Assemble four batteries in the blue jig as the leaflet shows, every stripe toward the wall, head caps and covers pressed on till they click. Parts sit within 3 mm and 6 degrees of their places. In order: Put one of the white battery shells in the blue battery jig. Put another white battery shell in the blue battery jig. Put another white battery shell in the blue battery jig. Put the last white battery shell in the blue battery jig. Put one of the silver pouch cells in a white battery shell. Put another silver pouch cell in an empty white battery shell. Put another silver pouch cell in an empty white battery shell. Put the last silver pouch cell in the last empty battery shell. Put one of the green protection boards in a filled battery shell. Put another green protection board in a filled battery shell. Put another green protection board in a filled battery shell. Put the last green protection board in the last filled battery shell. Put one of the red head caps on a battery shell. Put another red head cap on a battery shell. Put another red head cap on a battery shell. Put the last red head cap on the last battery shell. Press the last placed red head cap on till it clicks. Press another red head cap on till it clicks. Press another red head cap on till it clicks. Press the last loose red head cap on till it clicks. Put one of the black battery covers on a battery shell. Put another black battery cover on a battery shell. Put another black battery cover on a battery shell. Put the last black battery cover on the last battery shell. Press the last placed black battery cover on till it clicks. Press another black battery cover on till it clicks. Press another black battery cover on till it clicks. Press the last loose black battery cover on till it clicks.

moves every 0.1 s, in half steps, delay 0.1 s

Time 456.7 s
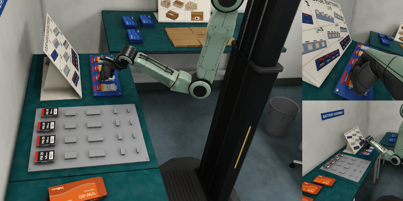C536 R457712576462592492479500598000t528553597i523557649m508553590r487549580e571683539

hold
Ri500501500
Rt500501505i499506502
Rt498494529i498523505
Rt495469549i496548504
Rt493442544i497558498
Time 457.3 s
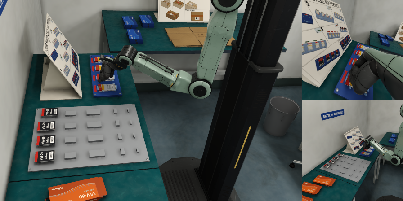C536 R457712576463592492479500598000t526551615i522571652m508553590r487549580e571683539

Rt494441522
Rt498468504i500522496
Rt499487498i500511497
Rt499494499i500507498
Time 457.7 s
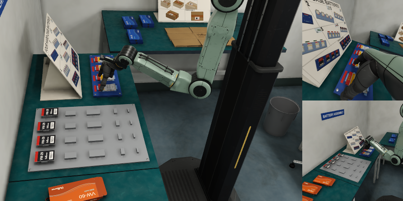C536 R457712576463592492479500598075t520492649i519620650m508553590r487549580e571683539

Rt499500500i500499501
R499496498t500507500i500493501
R501492494t500511501i500490501
R502492479t500512500i500490500
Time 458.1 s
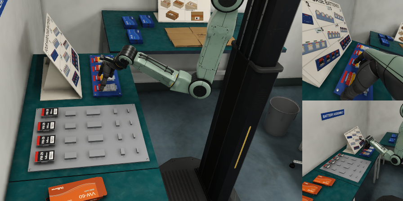C536 R457712576463592492479500598072t520494649i520618650m508553590r487549580e571683539

R505496459t500511500i500490500
R507500435t500511500i500490500
R509500414t500511500i500489500
R510500404t500505500i500495500
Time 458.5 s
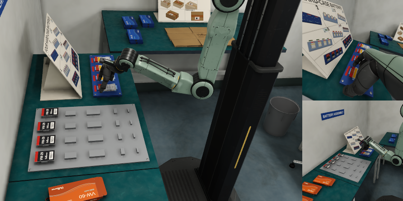C536 R458711565462592492479500598052t520508649i520605650m508553590r487549580e573683539

R507502401t500503500i500495500
R500502401t500499500i500499500
R492502404t500503500i500495500m500500498r500500498
R485500405t500501500i500498500m501500500r500500499
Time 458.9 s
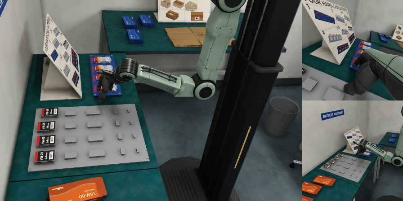C536 R460711544462592493479499598045t520512649i520599650m508553590r487549580e573683538

R479500406t500502500i500498500m500500501
R472500407i500501500m500500501r500500501
R464500405t500501500i499500500
R458500405t500501500i499500500
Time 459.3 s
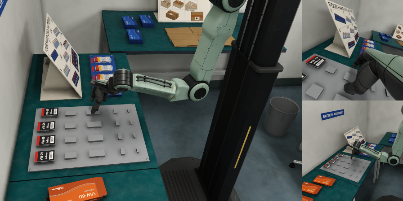C536 R453711520462592493479499598042t520514649i519597650m508553590r487549580e561682531

R455500407i500499500
R454500405i501500500
R454500405
R455498407
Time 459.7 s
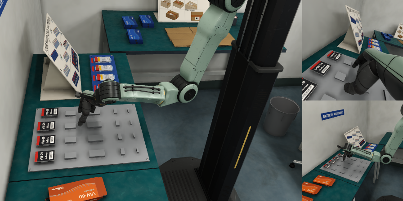C536 R444711499462592492479499598041t520515649i520597650m508553590r487549580e547677519

R455498407
R455498407
R455498407
R457500413
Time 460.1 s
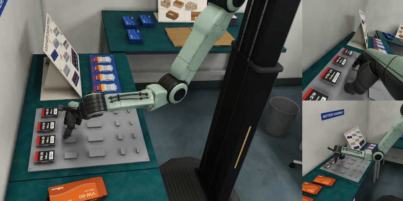C536 R435711481462592492479500598041t520515649i520597650m508553590r487549580e537670509

R460502418
R465504424
R469506436
R472508444
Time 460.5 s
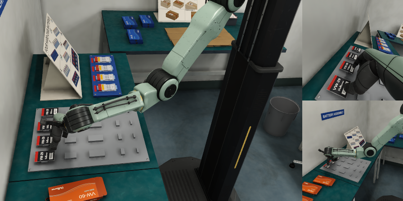C536 R426712463463592492479500598041t520515649i520597650m508553590r487549580e525658495

R479512458
R487518475
R495514489
R498504497
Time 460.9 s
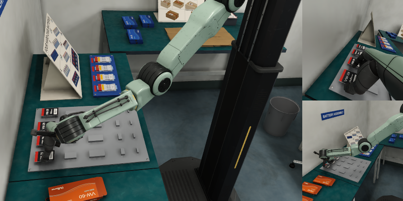C536 R422715455463592492479500598041t520515649i520597650m508553590r487549580e518646487

hold
R500500500
hold
hold
R500508500500500497500
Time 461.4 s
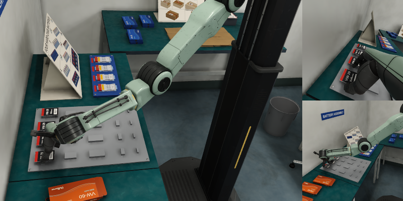C536 R422715455463592492479500598041t520515649i520597650m508553590r487549580e517646486

R498520501503500493500
R498524501503498493500
R498524501
R501516502
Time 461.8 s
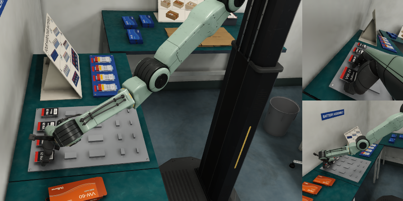C536 R422720455466594493478500598041t520515649i520597650m508553590r487549580e514641484

R500504500
hold
R500500500i500499500
Rt500504500i500496500
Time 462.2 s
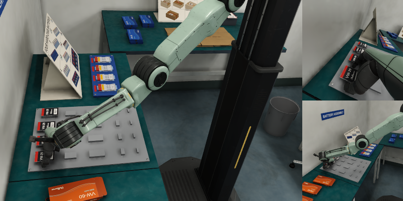C536 R422721455466594493478500598041t520515649i520597650m508553590r487549580e513639483

Rt500508500i500493500
Rt500510500i500490500
Rt500502500i500498500
Rt500503499i500496499m500500497r500500497
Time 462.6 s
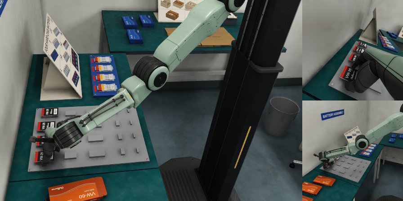C536 R422721455466594493478500598033t520520649i520591650m508552589r487549580e513639483

Rm500500496r500500496
Rt500505500i500495500
Rt500505500m500500496r500500497
Rm500500496r500500497
Rt501506499i501494499m500500496r500500497
